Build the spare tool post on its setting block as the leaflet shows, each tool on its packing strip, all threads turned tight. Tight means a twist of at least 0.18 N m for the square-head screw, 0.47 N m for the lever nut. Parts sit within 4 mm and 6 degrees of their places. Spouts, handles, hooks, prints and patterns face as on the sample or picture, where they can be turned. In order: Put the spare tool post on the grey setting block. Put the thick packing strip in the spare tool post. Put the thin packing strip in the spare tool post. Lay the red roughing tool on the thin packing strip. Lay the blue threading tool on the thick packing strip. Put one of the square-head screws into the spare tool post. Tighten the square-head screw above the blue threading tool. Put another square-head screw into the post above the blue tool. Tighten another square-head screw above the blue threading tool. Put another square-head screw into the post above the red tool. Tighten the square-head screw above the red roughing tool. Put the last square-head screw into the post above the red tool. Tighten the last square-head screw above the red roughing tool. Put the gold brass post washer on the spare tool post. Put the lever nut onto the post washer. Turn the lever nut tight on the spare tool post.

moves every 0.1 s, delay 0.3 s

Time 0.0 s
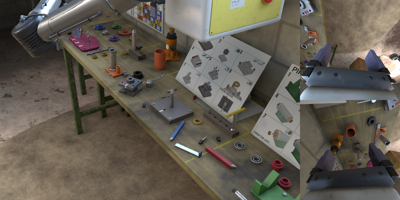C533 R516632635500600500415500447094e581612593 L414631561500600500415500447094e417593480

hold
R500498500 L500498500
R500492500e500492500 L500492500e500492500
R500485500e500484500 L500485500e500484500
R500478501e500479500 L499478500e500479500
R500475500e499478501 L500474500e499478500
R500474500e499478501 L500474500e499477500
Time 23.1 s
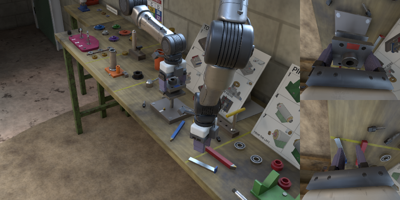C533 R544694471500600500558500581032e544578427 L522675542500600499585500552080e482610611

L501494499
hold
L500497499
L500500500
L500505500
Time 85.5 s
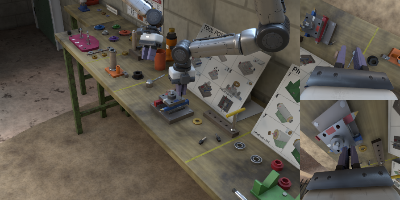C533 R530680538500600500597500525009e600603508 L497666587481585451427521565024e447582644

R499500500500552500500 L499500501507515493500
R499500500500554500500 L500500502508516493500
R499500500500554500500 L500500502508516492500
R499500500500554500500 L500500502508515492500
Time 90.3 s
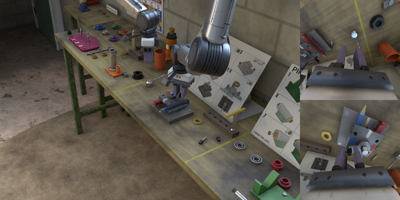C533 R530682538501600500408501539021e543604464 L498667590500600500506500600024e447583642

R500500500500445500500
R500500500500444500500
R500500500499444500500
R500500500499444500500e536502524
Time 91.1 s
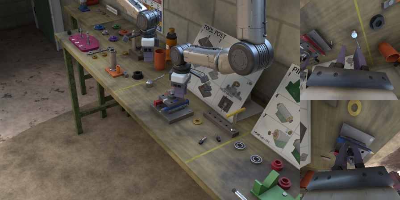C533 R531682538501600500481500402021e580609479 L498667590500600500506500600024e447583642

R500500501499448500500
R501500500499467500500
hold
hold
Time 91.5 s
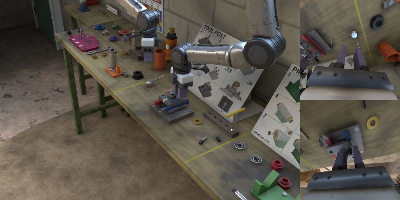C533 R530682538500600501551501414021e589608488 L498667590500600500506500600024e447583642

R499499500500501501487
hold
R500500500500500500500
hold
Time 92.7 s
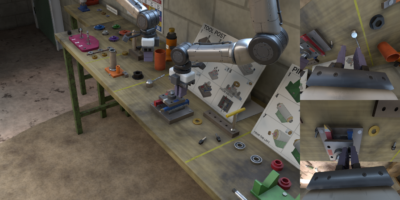C533 R531682538500600500563500422009e591607491 L498667590500600500506500600024e447583642

R500500500500556500500
R499500500500556500500
R499500500500556500500
R499500501500556500500
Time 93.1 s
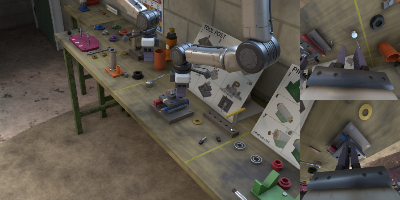C533 R531682538500600500487500401009e579608478 L498667590500600500506500600024e447583642

R499500501500556500500
R499500501500556500500e464495487
R499500501500556500500
R499500501500556501500
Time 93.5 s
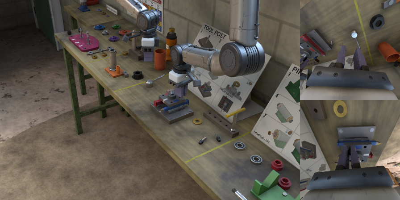C533 R531682538501600500417501444009e564608469 L498667590500600500506500600024e447583642

R499500501500556501500
R499500501500555500500
R499500501500555500500
R499500501500556500500e458488505
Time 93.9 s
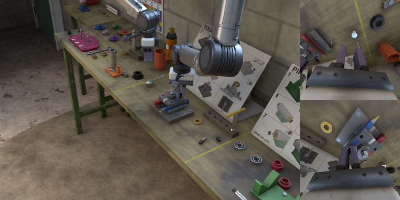C533 R531682538500600500403500523009e547605464 L498667590500600500506500600024e447583642

R499500502500556500500
R499500502500556500500
R499500502500556500500
R499500502501556500500e459482521
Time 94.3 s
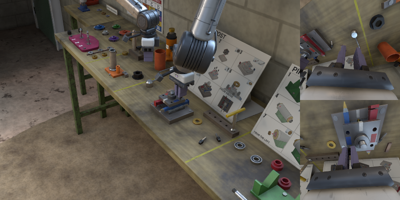C533 R531682538500600499452501587009e529600465 L498667590500600500506500600024e447583642

R499500502501552500500
R499500502500533501500
R499500501500512501500
hold
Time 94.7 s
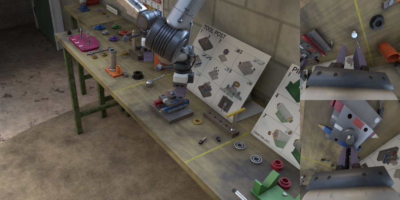C533 R531682538500600500532500595009e510593472 L498667590500600500506500600024e447583642

hold
R499500501500499500511
hold
hold
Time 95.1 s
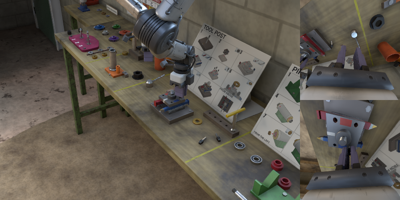C533 R531682538500600500559501581009e504590476 L498667590500600500506500600024e447583642

hold
hold
hold
R501500501500488500500
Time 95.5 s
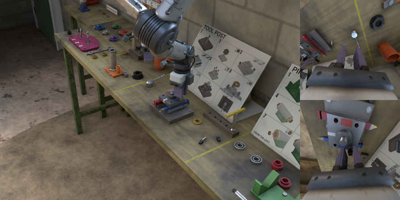C533 R530682538500600499558501581020e504590476 L498667590500600500506500600024e447583642

R501500501500466500500
R501500500500450500500e539518476
R500500499500444500500
R500500499500444500500 L500500500
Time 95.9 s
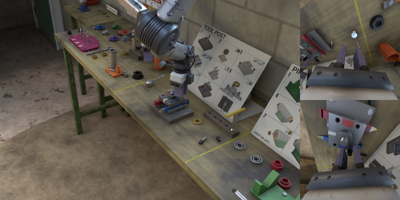C533 R531682538500600499547501588020e505590476 L498667590500600500506500600024e447583642

R499500500500444501500
R500500500500444501500e547516491
R501500499500444500500
R501501499500445500500
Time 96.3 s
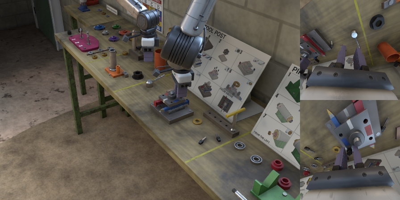C533 R531682538501600500467501594020e522598467 L498667590500600500506500600024e447583642

R500501500500444501500
R500500500500444501500
R501500500500445500500e544508509
R500500500500445500500
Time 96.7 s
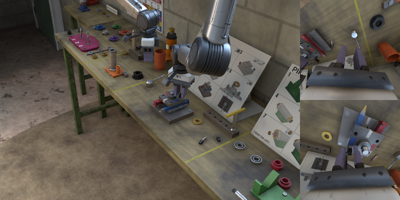C533 R531682538501600500408501539020e541604464 L498667590500600500506500600024e447583642

R501500501500444500500
R500500500500444500500
R500500500500444501500
R500500500499444501500
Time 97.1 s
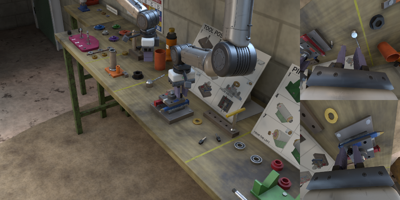C533 R531682538501600500414501449020e564608469 L498667590500600500506500600024e447583642

R500500500500444500500
R500500500500444500500
R500500500500445500500e532498530
R500500501500445500500
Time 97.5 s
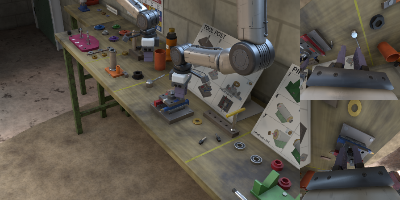C533 R531682538500600500470500405020e575608475 L498667590500600500506500600024e447583642

R500500500500444500500
R500500500499457501500
R501500500499479501500
hold
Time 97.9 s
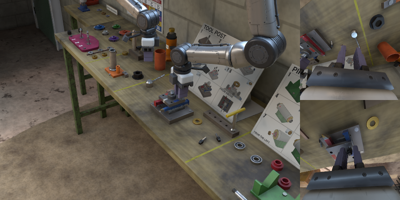C533 R531682538501600501551501414020e588608487 L498667590500600500506500600024e447583642

R499500499500500500500
R500500500500501500488
hold
hold
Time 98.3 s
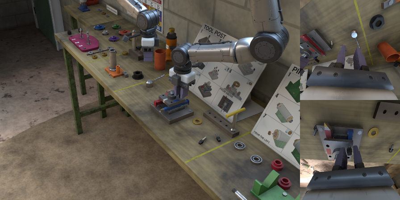C533 R531682538500600500574500432020e593606494 L498667590500600500506500600024e447583642

hold
hold
hold
hold
hold
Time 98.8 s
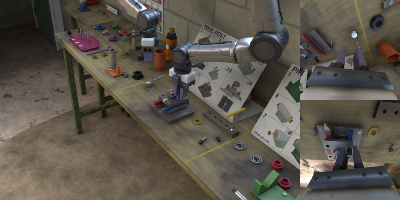C533 R531682538500600500573500432014e593606494 L498667590500600500506500600024e447583642

R500500499500512500497
R500500499500534500500
R500500499500550500500
R500500499500556500500
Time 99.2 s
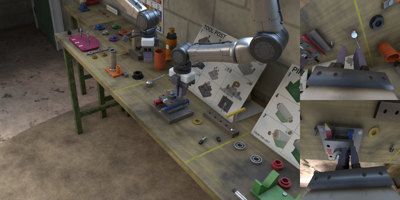C533 R531682538499600500572501430009e593607494 L498667590500600500506500600024e447583642

R500500499500557500500
R500500500500557500500
R500500500499557500500
R500500500499556500500
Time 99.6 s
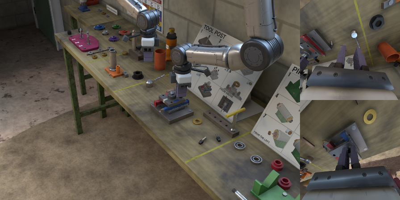C533 R531682538500600501508501400009e584608483 L498667590500600500506500600024e447583642

R500500500500556500500
R500500500500556500500e466497483
R500500500500556500500
R500500500500556500500
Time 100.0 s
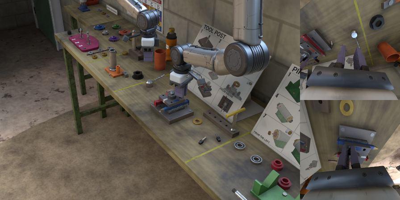C533 R531682538500600500431500427009e570608472 L498667590500600500506500600024e447583642

R500500500500556500500
R499500500500556500500
R499500500500556500500e459491496
R499500500500556500500
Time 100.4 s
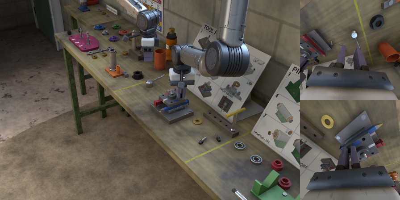C533 R531682538500600500400500502009e554606466 L498667590500600500506500600024e447583642

R499500500500556500500
R499500501500556501500
R499500501500556501500e457485511
R499500501500556500500
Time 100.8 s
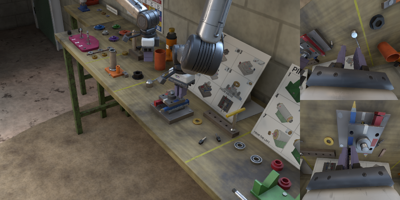C533 R531683538501600500435501576009e536602464 L498667590500600500506500600024e447583642

R499500501500556500500
R499500501500556500500e460482523
R499500501500543501500
R499500501500521501500
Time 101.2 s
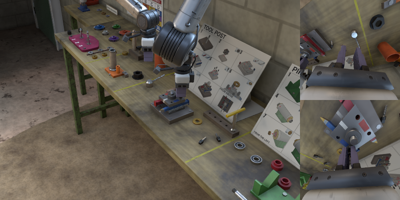C533 R531683538500600500512500599009e517596468 L498667590500600500506500600024e447583642

hold
R499500501500500500500
hold
hold
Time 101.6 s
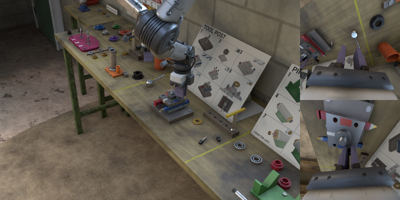C533 R531683538500600500559500581009e505590476 L498667590500600500506500600024e447583642

R499500501500499500511
hold
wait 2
R500500501500500500500
hold
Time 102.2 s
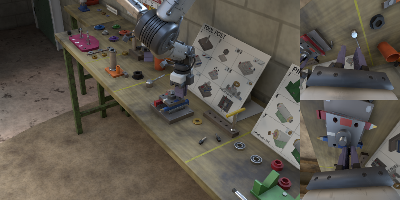C533 R531683538500600500558500581010e505590476 L498667590500600500506500600024e447583642

R501499500500488500500
R500499500500466500500
R501500500500449500500
R501501499500444500500e545520478
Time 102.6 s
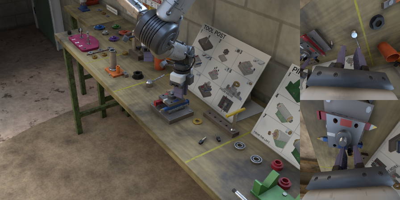C533 R531683538500600500557501582020e505590476 L498667590500600500506500600024e447583642

R500501499500444500500
R500500499500445500500
R499500500500444501500
R500500500500444501500e547514496
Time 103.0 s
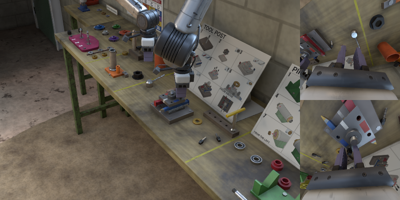C533 R531683538501600499487501599020e518596468 L498667590500600500506500600024e447583642

R501500500500445500500
R501500500500445500500
R500500500500444501500
R500501500500444501500
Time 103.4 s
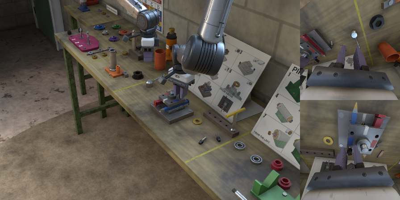C533 R531682538501600500418501557020e537603464 L498667590500600500506500600024e447583642

R500500500500444500500e542507512
R500500500500444500500
R501500500500444500500
R500500500500445500500
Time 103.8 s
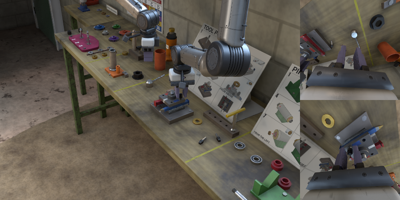C533 R531683538500600500405501468020e560607467 L498667590500600500506500600024e447583642

R500500500500445500500
R500500500499444500500
R500500500499444500500
R500500501500445501500e532498530
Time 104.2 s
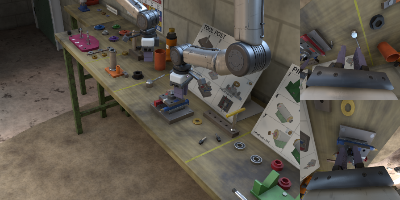C533 R531683538501600501451501413020e571608472 L498667590500600500506500600024e447583642

R500500500500444501500
R501500501500444500500
R500500500500457500500
R500500500499479500500
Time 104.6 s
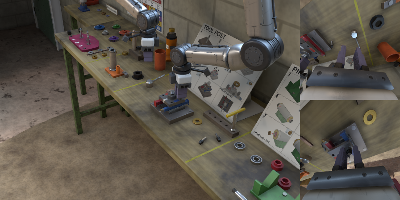C533 R531683538500600501532501405020e585608483 L498667590500600500506500600024e447583642

hold
hold
R501500500500501500496
hold
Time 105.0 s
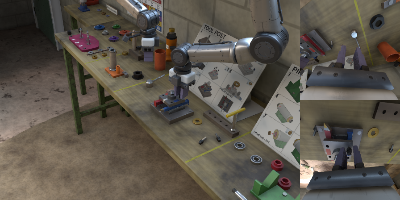C533 R531683538500600500574500432020e593607494 L498667590500600500506500600024e447583642

R500500500
hold
R500500500500500500496
R500500500
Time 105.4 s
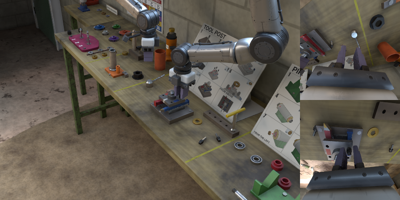C533 R531683538500600500573500432019e593607494 L498667590500600500506500600024e447583642

R501500499500500500497
hold
R501500499500500500497
hold
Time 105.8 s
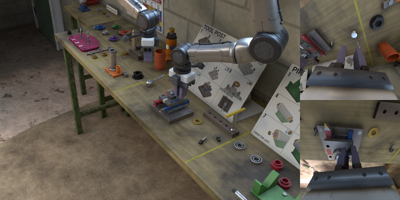C533 R531682538500600500573500432010e593607494 L498667590500600500506500600024e447583642

R501500499500511500500
R501500499500532500500
R500500499500548500500
R500500499500553500500
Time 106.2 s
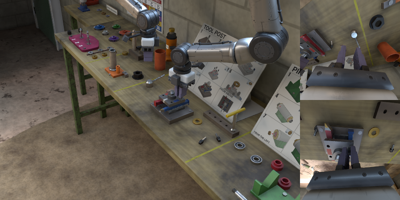C533 R531682538500600500572500431009e593607494 L498667590500600500506500600024e447583642

R500500499500554500500
R500500499500554500500
R500500499500554500500
R500500499500553500500
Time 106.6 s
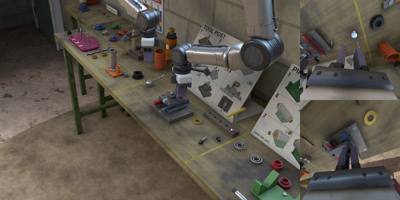C533 R531683538500600501512501401009e585608483 L498667590500600500506500600024e447583642

R500500499500553500500e470498481
R500500499500554500500
R500500499500554500500
R500500499500553500500
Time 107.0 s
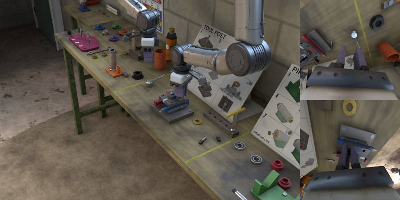C533 R531683538501600500438501421009e572608473 L498667590500600500506500600024e447583642

R500500499500553501500
R500500500500554501500
R500500500500554500500e462492494
R500500500500553500500
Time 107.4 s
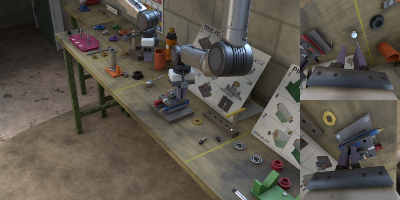C533 R531683538501600500401501488009e557607466 L498667590500600500506500600024e447583642

R500500500500553500500
R500500500500553500500
R500500500500553500500
R500500500500553501500e460487510
